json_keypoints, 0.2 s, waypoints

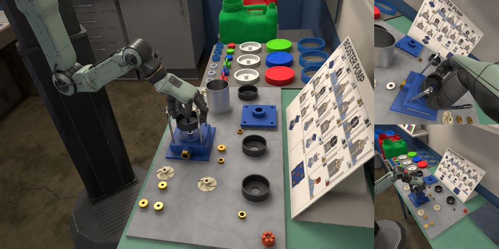R 418 284 932, 0 0 -100, 77 63 0, 72, tips 19 10 149, 31 101 150, 8 102 150, -13 51 68. Base. Camera 1186 -53 1548, -73 31 -61, 48 87 -13
{"arm": {"points": [417.9, 283.9, 1052.0, 381.9, 254.7, 932.1, 453.4, 313.4, 932.0], "thumb": [19.4, 9.8, 148.5], "index": [30.6, 100.8, 149.8], "middle": [8.0, 102.0, 149.9], "ring": [-13.5, 51.3, 67.6]}, "base": [0.0, 0.0, 0.000]}

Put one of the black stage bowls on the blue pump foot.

{"arm": {"points": [417.8, 283.9, 1052.3, 385.1, 257.3, 932.3, 450.2, 310.8, 932.3], "thumb": [19.4, 12.3, 148.6], "index": [30.6, 99.8, 149.8], "middle": [8.0, 101.0, 149.9], "ring": [-13.5, 51.2, 67.6]}}
